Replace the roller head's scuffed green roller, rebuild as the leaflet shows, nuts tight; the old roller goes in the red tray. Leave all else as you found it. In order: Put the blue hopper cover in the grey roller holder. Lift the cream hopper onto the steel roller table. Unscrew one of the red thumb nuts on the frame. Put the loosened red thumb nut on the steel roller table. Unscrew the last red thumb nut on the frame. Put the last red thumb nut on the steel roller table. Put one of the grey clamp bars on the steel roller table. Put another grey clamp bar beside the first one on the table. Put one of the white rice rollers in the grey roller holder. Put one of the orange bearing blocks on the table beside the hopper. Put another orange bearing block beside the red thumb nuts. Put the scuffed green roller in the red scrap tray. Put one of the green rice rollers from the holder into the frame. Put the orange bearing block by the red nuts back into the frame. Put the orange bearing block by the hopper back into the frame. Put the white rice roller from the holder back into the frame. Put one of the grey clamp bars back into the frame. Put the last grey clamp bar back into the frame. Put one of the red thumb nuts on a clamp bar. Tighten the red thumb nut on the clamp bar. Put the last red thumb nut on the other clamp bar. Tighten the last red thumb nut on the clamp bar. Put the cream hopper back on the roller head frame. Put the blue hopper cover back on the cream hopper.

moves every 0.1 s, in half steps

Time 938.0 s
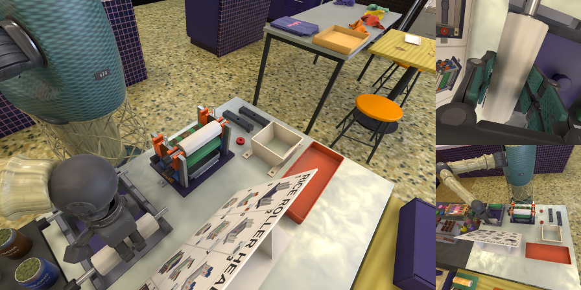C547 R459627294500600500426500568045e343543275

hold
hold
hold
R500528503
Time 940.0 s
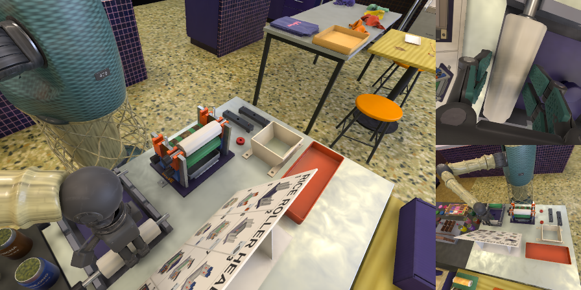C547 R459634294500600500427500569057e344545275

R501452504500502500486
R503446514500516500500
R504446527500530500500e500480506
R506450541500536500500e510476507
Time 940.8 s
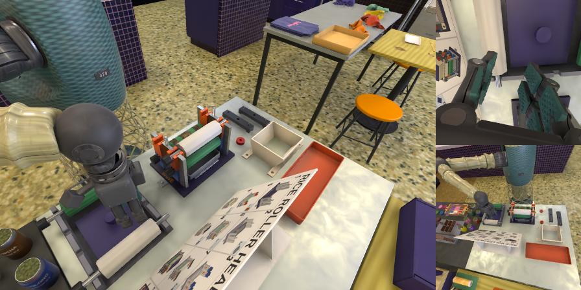C547 R461613308500600500460500592043e346534278

R509460561500538500500e522468512
R510458560500538500500
R510460560501538501500
R510458560501538501500
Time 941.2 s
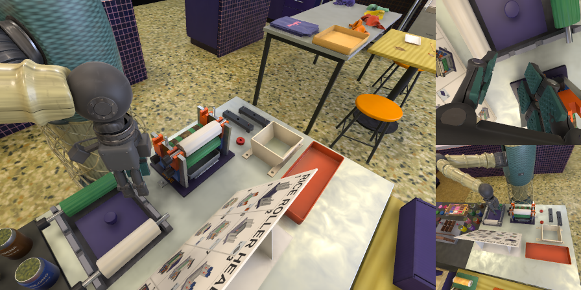C547 R463605320500600500484500599043e351526281

R510458560500538500500
R510460560500538500500e524462519
R509462561500538500500e526466519
R510470562500538500500
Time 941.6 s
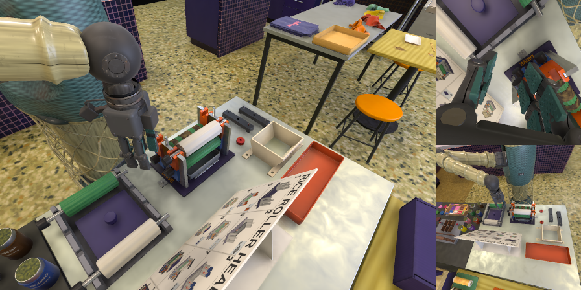C547 R465596334500600499517501599043e357517286

R511480564501538499500
R511490570503538500500
R511498570501538501500e542466526
R511504567500538500500e542470526
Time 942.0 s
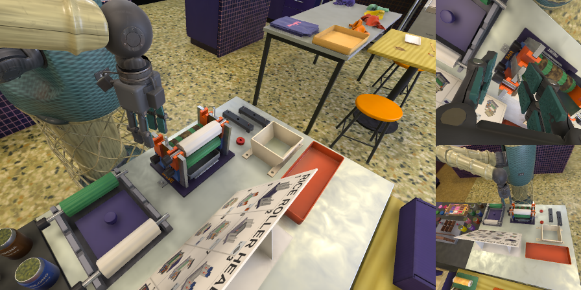C547 R467593347500600499541501591043e365508292

R509512558500536500500e539472526
R505530537500534500500e532484516
R503544514501532499500
R501532501503520500500
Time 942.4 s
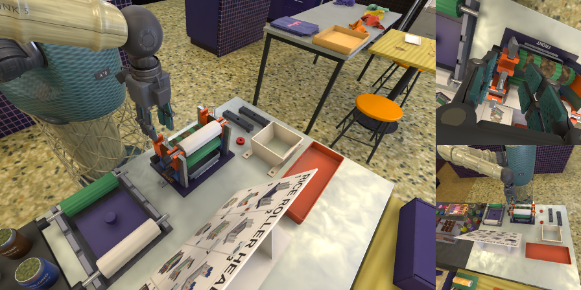C547 R469599357500600499566501575043e372504296

hold
R499498501
hold
hold
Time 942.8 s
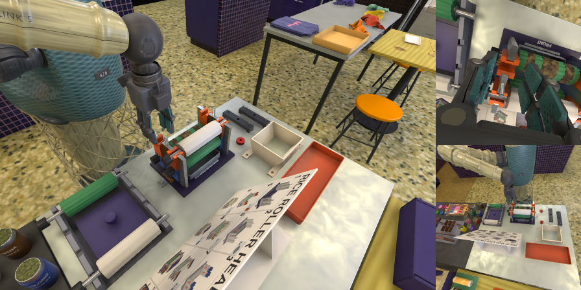C547 R469600357499600500568500573043e372504295

hold
R500502500
R500502500
hold
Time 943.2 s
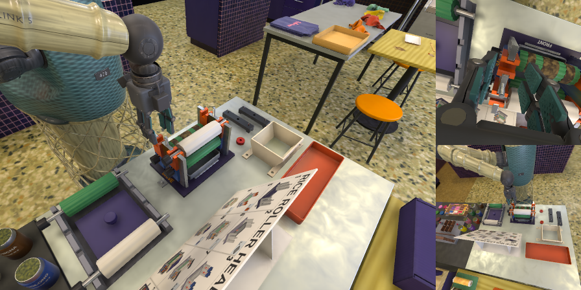C547 R469601357499600500568500573043e372504295

hold
hold
R500530500499500499500
R500558500e521518493
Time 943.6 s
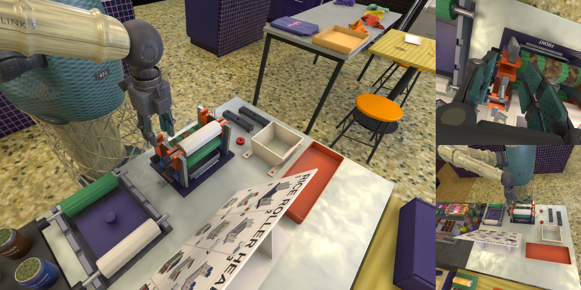C547 R469603357500600499568500573043e373505295

R500554500
R500530500
R500510503
hold
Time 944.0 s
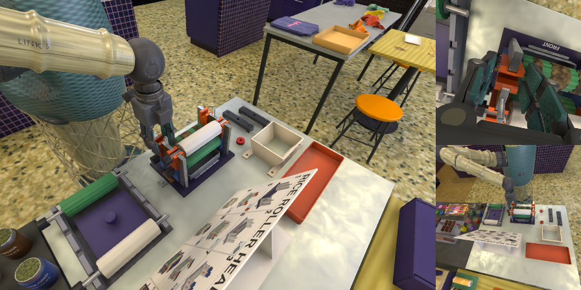C547 R469611357500600499568500573043e376507294

hold
R500500500500500500460
R500500500500500500460
R499500501500500500460
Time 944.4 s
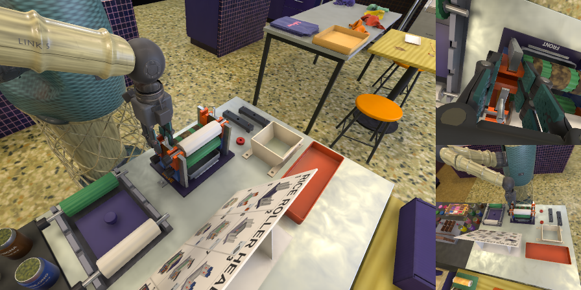C547 R469611357500600499568500573029e376507294

hold
R500500500
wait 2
R501472501
R501444501e480484505
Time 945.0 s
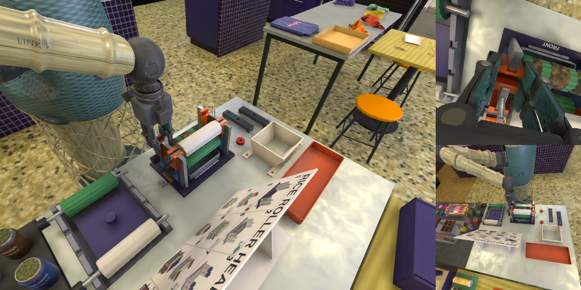C547 R469609357500600500568500573029e375506295

R499424501e473480507
R503418500e474478511
R517414498e487476515
R535420496e507478519
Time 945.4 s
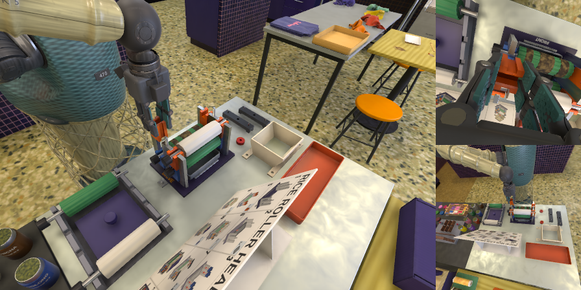C547 R469594356500600499568500573029e370502297

R565450493e539484521
R589484489e569494523
R602508488e582504521
R602516488e584512522
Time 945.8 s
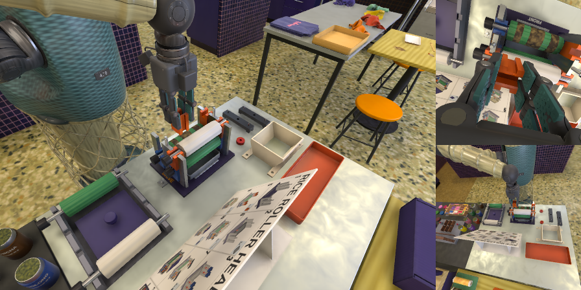C547 R487586354499600500568501573029e383500301

R598522486e582518521
R596530488e582522521
R591546488e579528519
R582560490e576534516
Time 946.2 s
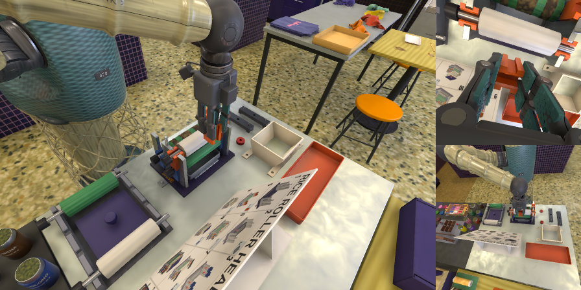C547 R507592352499600500568501573029e400505306

R574570490e570540513
R569576492e568544513
R567580491e565548513
R564582491e565550515
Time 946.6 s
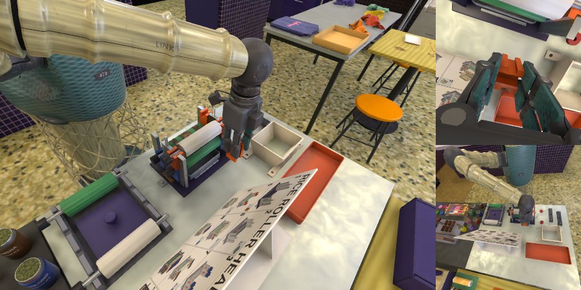C547 R523608350499600500568501573029e415514309

R562580493e562552515
R560578493e559554515
R544570494e548546512
R527558496e532534508
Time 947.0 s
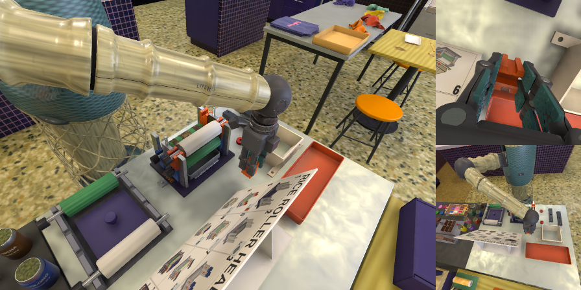C547 R535624348499600500568501573029e428525312

R513534499
hold
R499502501500500500500
hold
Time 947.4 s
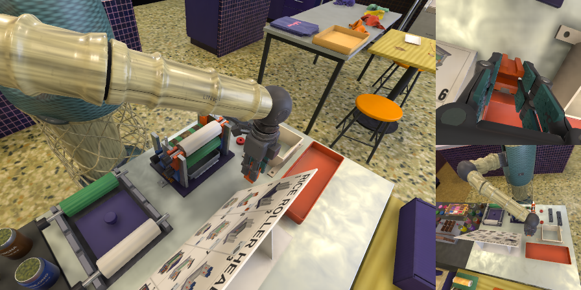C547 R537628348500600500568500573029e430527313

R500502500
R500516500
R499528501
R499528501
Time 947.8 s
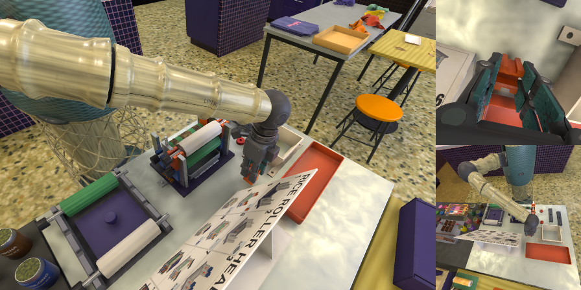C547 R537631348500600500568500573029e431529313

R501516501500500500514
R501506501
hold
hold
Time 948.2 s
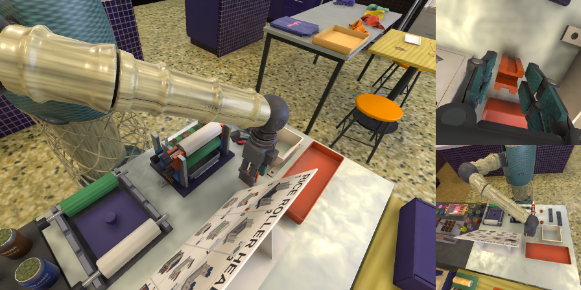C547 R537634348500600500568500573044e431530313

hold
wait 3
R499498501
hold
hold
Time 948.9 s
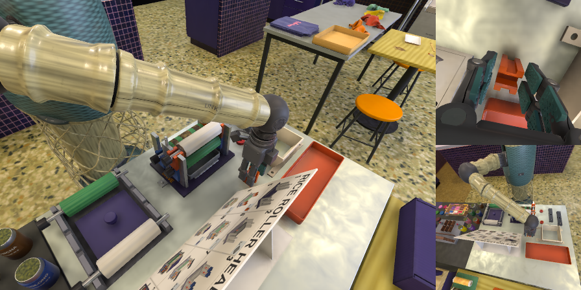C547 R537634348500600500568500573044e431530313

hold
R501472501e494490500
R499440504e486476500
R484416518e477458502
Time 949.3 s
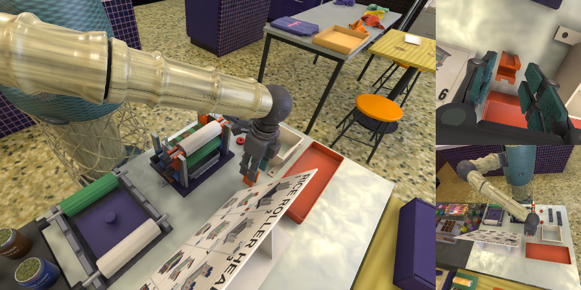C547 R537628348500600500568500573044e430527313

R471412533e470448504
R462412545e466442505
R455418551e466444508
R451422556e464446509
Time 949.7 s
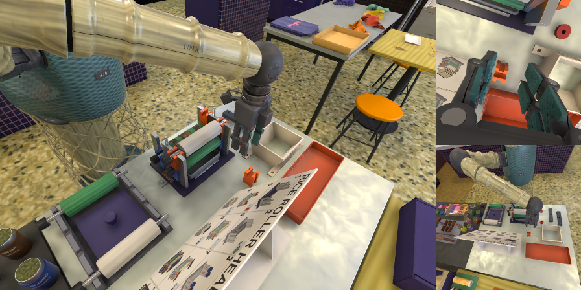C547 R527607359500600500568500573044e422515314

R448426558e466448511
R445438564e469452511
R439450572e470456512
R435466576e473460512
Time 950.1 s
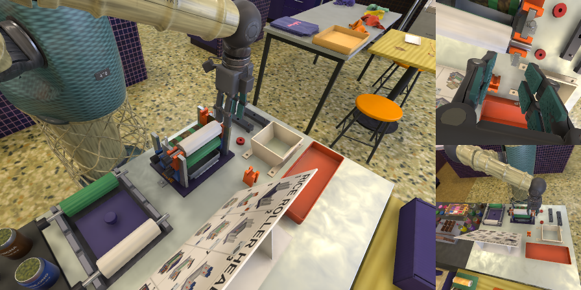C547 R515595373500600499568500573044e415504316

R432478579e477462514
R432494579e483468514
R436508572e490478515
R457530550e503494509
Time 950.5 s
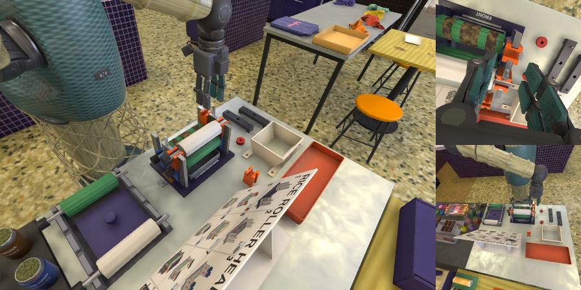C547 R501595388500600499568501573044e411497319

R480546525e514508503
R494538508e513512499
hold
hold
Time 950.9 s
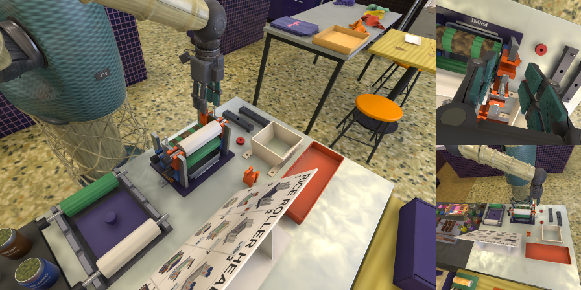C547 R500600390500600500568500573044e413498320

hold
R500532500
R500560500e523520498
R501556501e521522496
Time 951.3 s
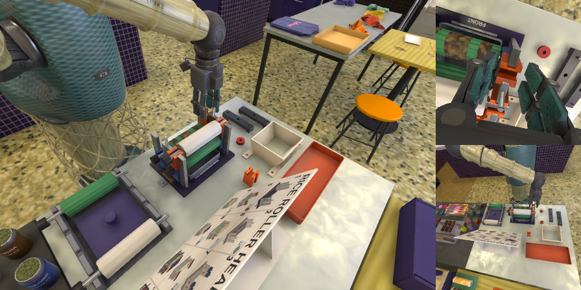C547 R500607390500600500568501573044e415500320

R500532500
hold
R499502501
hold
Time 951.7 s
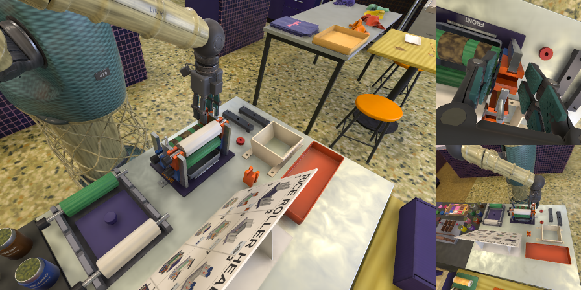C547 R500611390500600500568500573044e417502320

R500500500500500500460
R500498500500500500460
R500498500500500500460
R500500500500500500470
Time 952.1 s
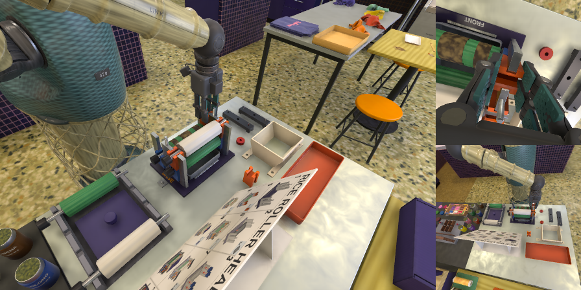C547 R500611390500600500568500573029e417502320

hold
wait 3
R501472501
R501444501e480480500
R500424500e472476499
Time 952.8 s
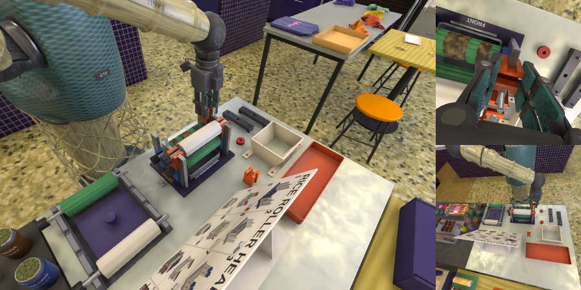C547 R500605390500600500568500573029e414500320

R501418501e473474504
R511412506e480472511
R525418515e497476520
R545470524e531496529
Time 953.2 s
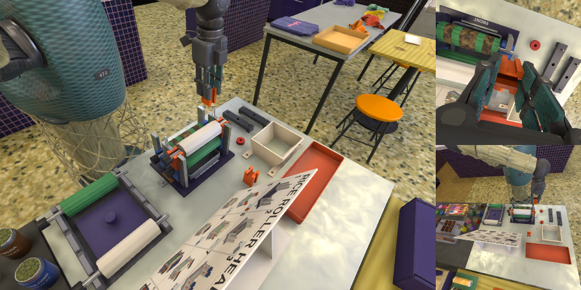C547 R501589391500600500568500573029e410494322

R559528529e560518534
R556572527e566532528
R542590521e560538520
R531596515e555542514
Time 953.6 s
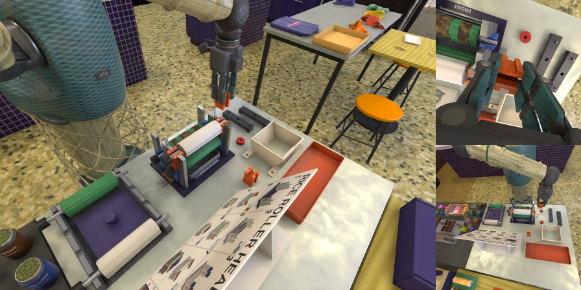C547 R513599397499600500568501573029e424500328

R527598513e552542514
R528600515e553546515
R528596515e552546517
R520580509e541540514
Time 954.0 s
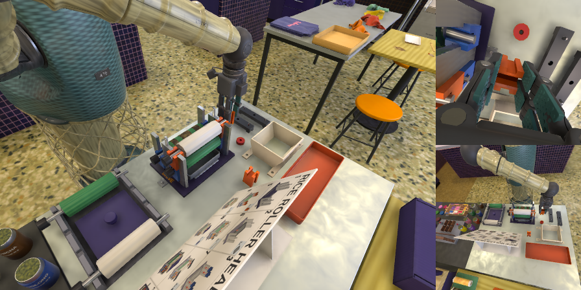C547 R519620400499600500568501573029e435510331

R510562504e527530508
R503534503e514518503
R501510501
hold
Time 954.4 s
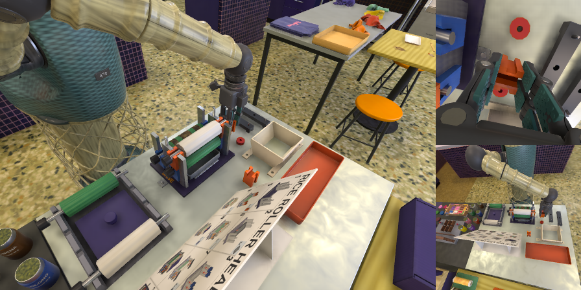C547 R521628401500600500568500573029e439514332

hold
R499516501
R497532503
R500530503
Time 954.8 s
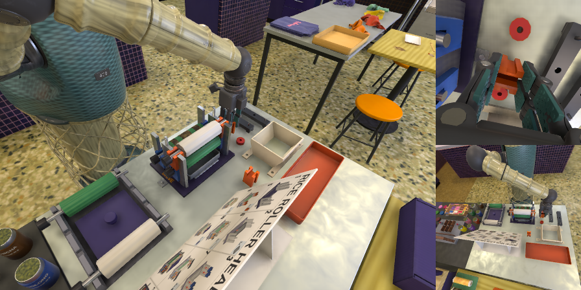C547 R521630401500600500568500573029e440515333

R500518500500500500514
hold
hold
hold
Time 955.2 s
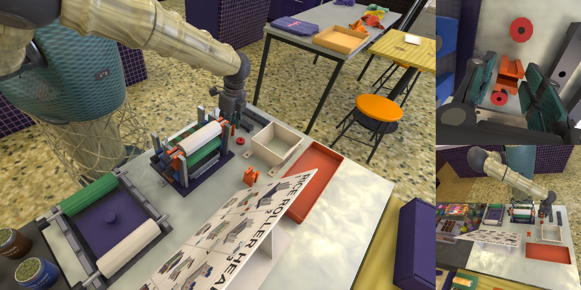C547 R520634401500600500568500573044e441516333

hold
hold
R500490500e497498497
R500478500e493494496
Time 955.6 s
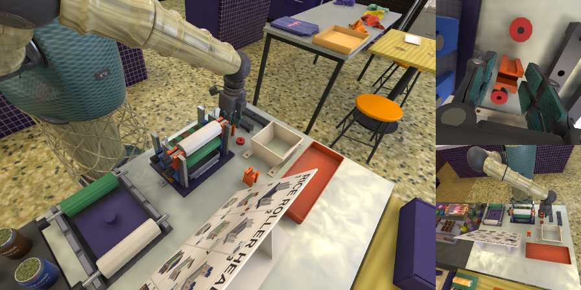C547 R521632401500600500568500573044e441516333

R500466500e489486497
R499458501499498501508e487482498
R497446500496486501500e486480500
R494438497493472504500e484478501
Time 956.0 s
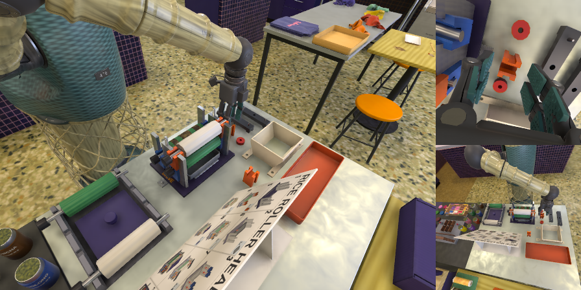C547 R520622401499600498562502578052e438512332

R490434496491466505500e483476502
R489434494491464505500e483476502
R489436494491464505500e483474502
R489434494491464505500e483474502
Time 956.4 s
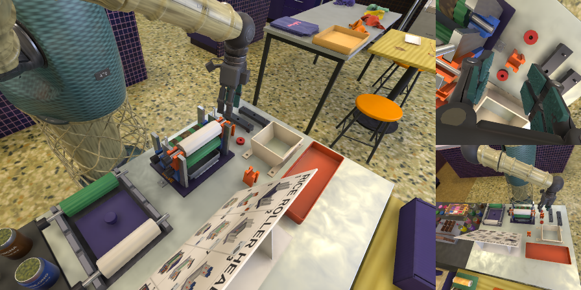C547 R518608399497600491539510592052e434507333

R487436493491466505500e480474502
R486438491490466504500e477474502
R478444488489466503500e472472497
R466454482489464503500e466474488
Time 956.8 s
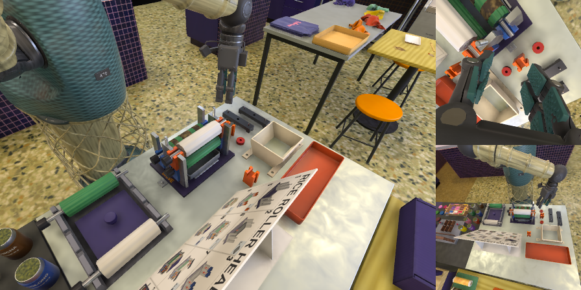C547 R514595397498598483514517597052e429501333

R454474475490464501500e461480477
R445494469490466501500e457486469
R443504466490466501500e455488468
R443504469490466501500e454490467
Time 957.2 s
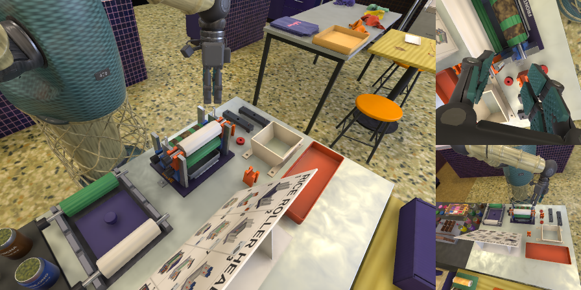C547 R502594390503597476488524596052e419497326

R443508469490466498500e453494465
R443512469490464498500e451496464
R445518469490464498500e454500464
R447522471492466497500e454504464
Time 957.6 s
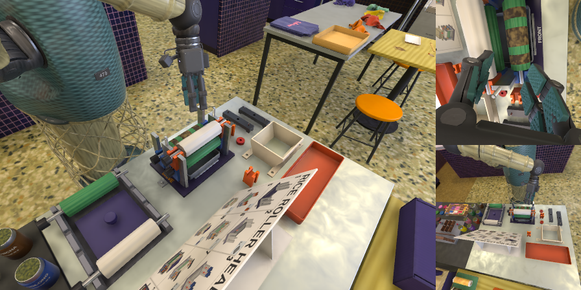C547 R490597383512595471463532588052e409496318

R450528474492466497500e457506464
R454532475492466497500e462510467
R465542481490466496500e474516470
R476552487492466494500e488522476
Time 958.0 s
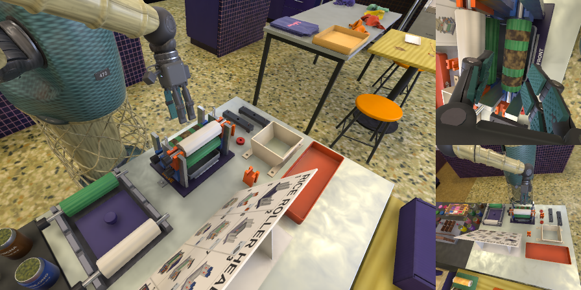C547 R482603379522593469446538575052e401499311

R487556493493468496500e500524480
R494550497493472496500e507524485
R497532500497482497500e506516492
Re501506496
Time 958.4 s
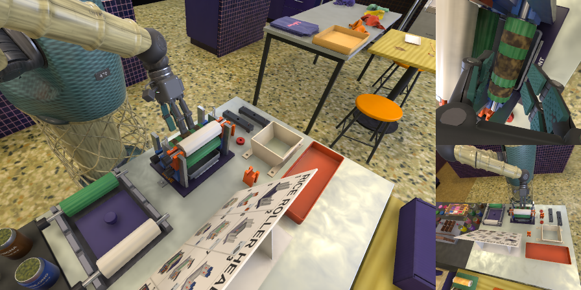C547 R480614377531591471433542561052e401503308

R499500501500500500500
hold
R503502500
R506514494
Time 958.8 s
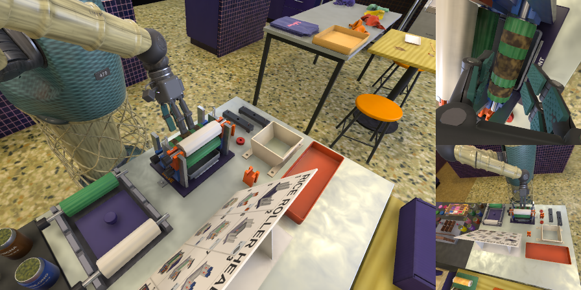C547 R480614377531591471434543561052e402503308

R509530492
R512538489e521524499
R514538489e520526495
R511530492e517522495
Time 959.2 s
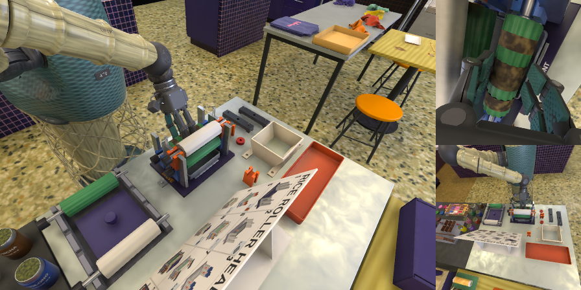C547 R483621375531591471434542561052e405508307

R507520493e511514497
R503510497e504506499
Re501502501
hold
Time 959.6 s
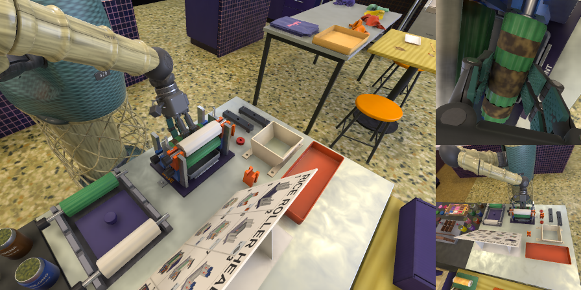C547 R484624374531591471434543561052e407509306

R500498500500500500460
R500500500500500500460
R500500500500502500460
R500500500500500500490
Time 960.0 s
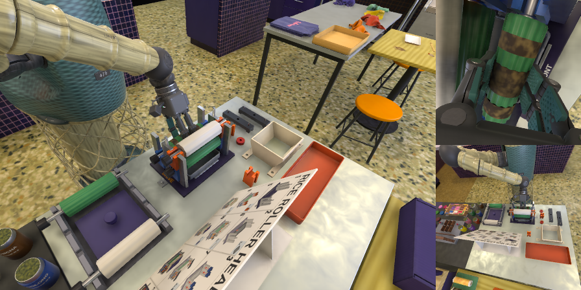C547 R484624374531591471434543562045e407509307

R500500500500500500490
R500500500500500500490
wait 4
R500480500
R500458500e479482501
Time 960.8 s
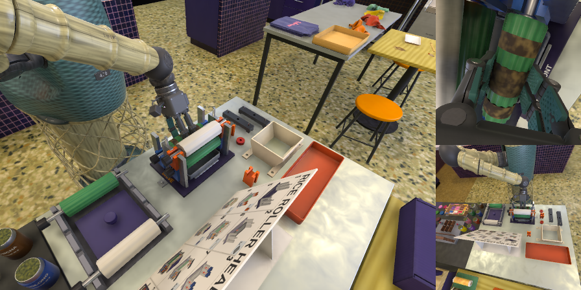C547 R484623374531591471434542562045e406508307

R499438501e469474502
R499428501e465468506
R500424503e463468505
R501424501e463470505
